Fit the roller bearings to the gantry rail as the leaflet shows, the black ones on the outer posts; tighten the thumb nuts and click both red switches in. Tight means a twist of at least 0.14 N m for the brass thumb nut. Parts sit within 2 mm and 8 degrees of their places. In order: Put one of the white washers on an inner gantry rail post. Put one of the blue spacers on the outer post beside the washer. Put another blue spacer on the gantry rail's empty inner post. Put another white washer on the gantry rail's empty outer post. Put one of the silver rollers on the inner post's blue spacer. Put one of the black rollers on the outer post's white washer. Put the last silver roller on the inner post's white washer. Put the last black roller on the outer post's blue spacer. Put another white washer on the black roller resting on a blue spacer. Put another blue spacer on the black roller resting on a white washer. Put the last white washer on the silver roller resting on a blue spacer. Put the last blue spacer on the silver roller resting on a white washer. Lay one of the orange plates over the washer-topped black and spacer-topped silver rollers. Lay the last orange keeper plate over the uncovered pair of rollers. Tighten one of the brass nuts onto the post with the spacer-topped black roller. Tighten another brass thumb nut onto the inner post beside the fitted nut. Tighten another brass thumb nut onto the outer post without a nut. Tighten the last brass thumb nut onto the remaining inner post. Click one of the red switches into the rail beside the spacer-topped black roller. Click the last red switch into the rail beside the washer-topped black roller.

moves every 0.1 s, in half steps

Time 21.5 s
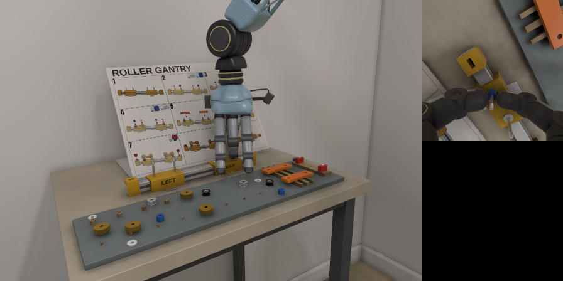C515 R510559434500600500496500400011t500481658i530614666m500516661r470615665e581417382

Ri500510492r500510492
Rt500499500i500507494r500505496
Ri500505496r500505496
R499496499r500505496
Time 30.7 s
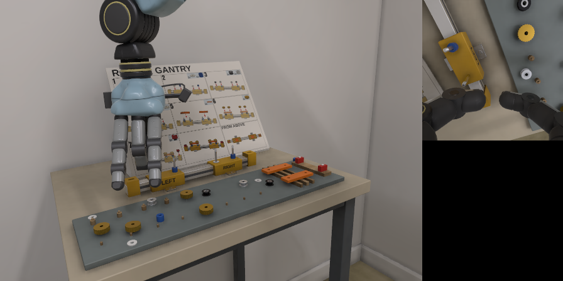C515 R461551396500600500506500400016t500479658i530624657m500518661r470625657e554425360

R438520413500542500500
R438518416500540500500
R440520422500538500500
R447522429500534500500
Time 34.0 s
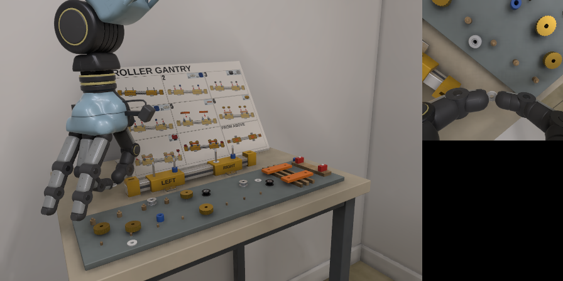C515 R451554385500600500463500407007t500483658i530613666m500513660r470613666e545430349

R548472584
R547472582500504500500
R544476576
R539478568
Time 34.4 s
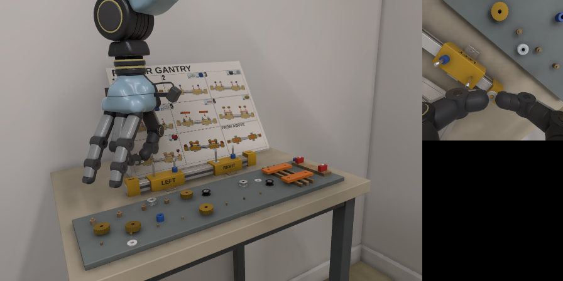C515 R461549402499600500461500408007t500483658i530611667m500513660r470611667e552426357

R530490549500502497500
R519500532
R508504514500502500500
hold
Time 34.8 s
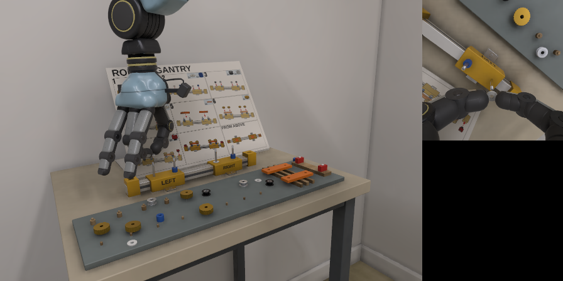C515 R465549408500600499459499409007t500483658i530611667m500513660r470611667e555426361

hold
R499500499
hold
hold
R501506499
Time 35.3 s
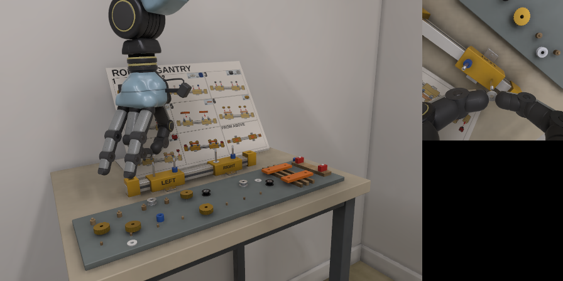C515 R464549408500600500459500409007t500483658i530611667m500513660r470611667e555426361

R501514499
R501518499
R500514500
R500512500
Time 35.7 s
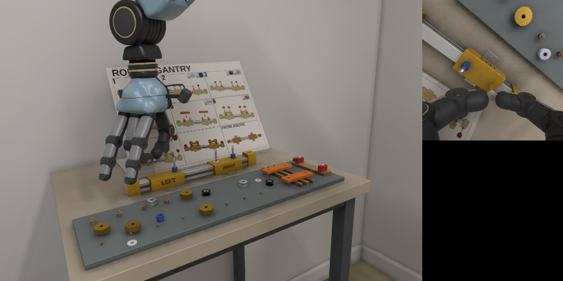C515 R465552407500600500459500409007t500483658i530611667m500513660r470611667e554427362

R500512500
R500516500
R501520499
R501524499
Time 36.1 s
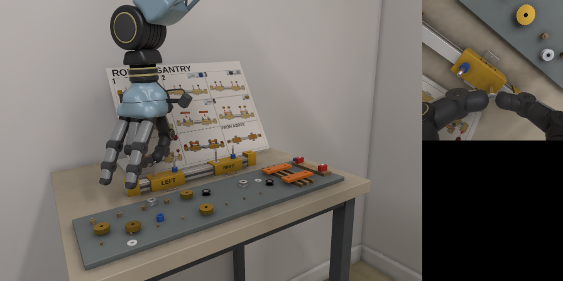C515 R465554408500600500459500409007t500483658i530611667m500514660r470611667e554429362

R500530500i500499501r500499500
R500522500
R500518500
R500516500
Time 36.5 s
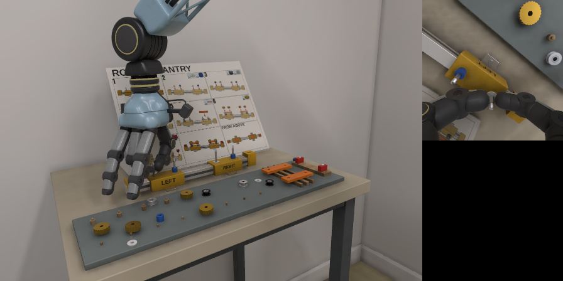C515 R465559407500600500459500409006t500483658i530610668m500513660r470610668e553432362

R500512500
R500504500
hold
hold
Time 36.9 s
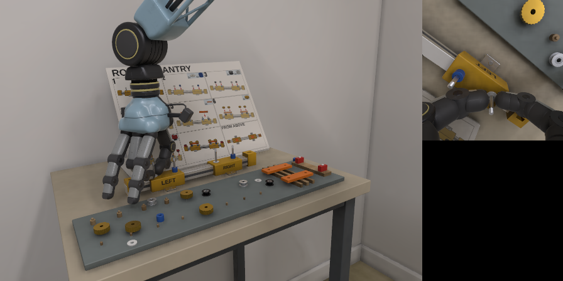C515 R465561407500600500459500409006t500483658i530610668m500513660r470610667e553433362

Rm500498499
Rt500501500m500499500
Rt500499500m500501500
hold
Rt500498500m500502500
Rt500498500m500502500
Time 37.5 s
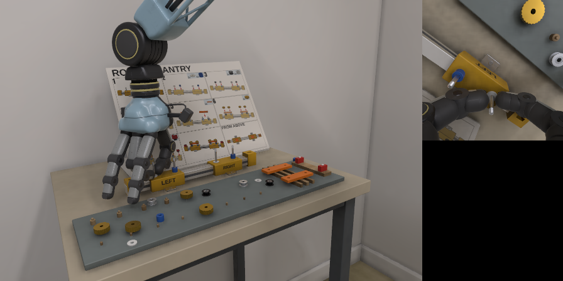C515 R464561407500600500459500409008t500483657i530610668m500514660r470610667e553433362

Rt500496500m500504500
Rt500496500m500504500
Rt500496500
Rt500497500m500501500
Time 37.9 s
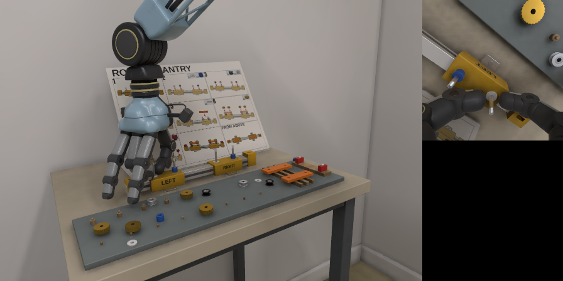C515 R464561407500600500459500409015t500479657i530610668m500518660r470610667e553433362

R501496499
R501476499t500500501
R500452497500496500500t500502500i500504497r500504497
R502440487500482500500t500502500i500509493m500501500r500509494
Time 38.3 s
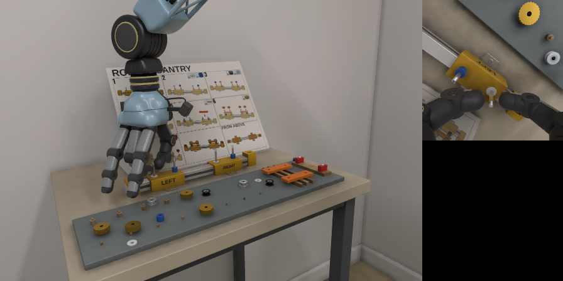C515 R465556407500600500460500408016t500478658i530611668m500518660r470611667e554430362

R504448475500466500500t500501500i500511492r500509493
R506476456500452500500i500509493r500508494
R507502444500442500500i500505495r500506495e503474489
R508518438500436500500i500502498
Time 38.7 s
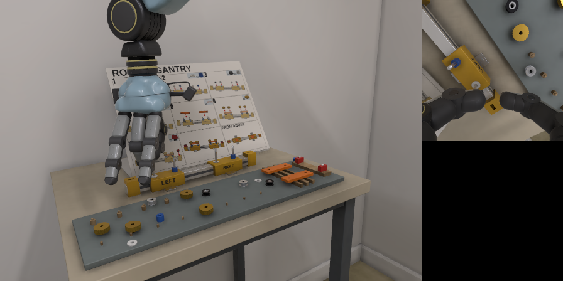C515 R466551399500600500492500400016t500479658i530621660m500519660r470622659e556422360

R508520438500436500500i500504496r500503498
R510524441499438499500i500503497
R509526445499442499500i500503497
R506528459500458500500
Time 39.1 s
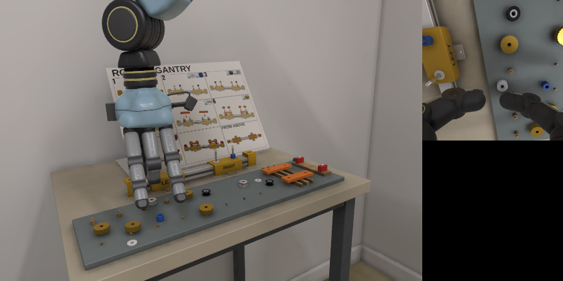C515 R468556386500600500538500407016t500479658i530619662m500519660r470625657e557420360

R504526477500478500500i500503497
R502516493499490501500
Ri500503497
Ri500507494
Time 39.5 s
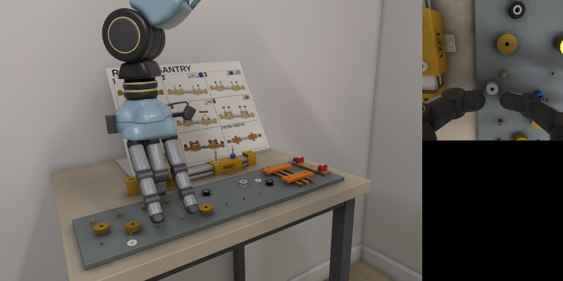C515 R468559384499600500548500412016t500479658i530618663m500519660r470625657e557421360

Ri500507494
R500502500i500505496
R500512500i500503497
R501522499
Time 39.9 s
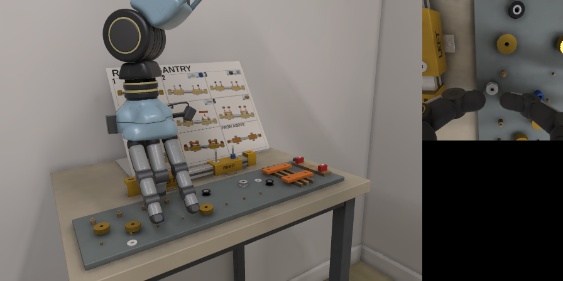C515 R468559384499600500548500412016t500479658i530623658m500519660r470625657e557421360

R501524499
R500518500i500503497
R500510500
hold
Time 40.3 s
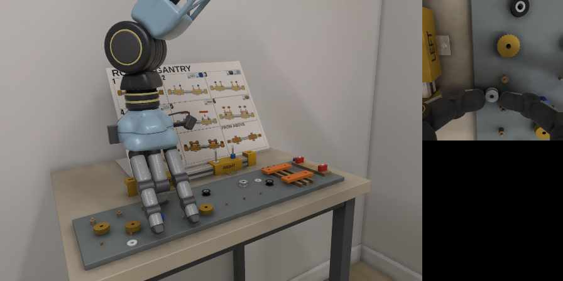C515 R468564384499600500548500412016t500479658i530622659m500519660r470625657e556424361

Ri500504496
hold
Rt500502500i500503497m500499500
Rt500505500m500495500
hold
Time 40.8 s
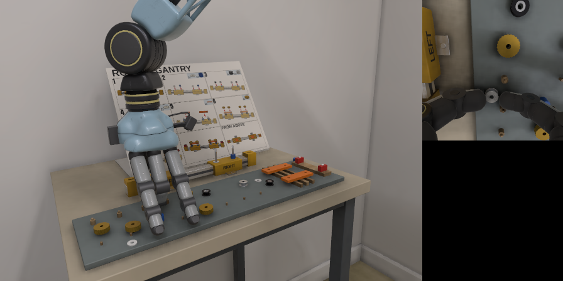C515 R468564384499600500548500412013t500481658i530622660m500517660r470625657e556424361

Rt500504500i500503497m500495500
Rt500499500m500499500
Rt500500499i500501499m500497498r500498502
R500498500i500499501r500495504
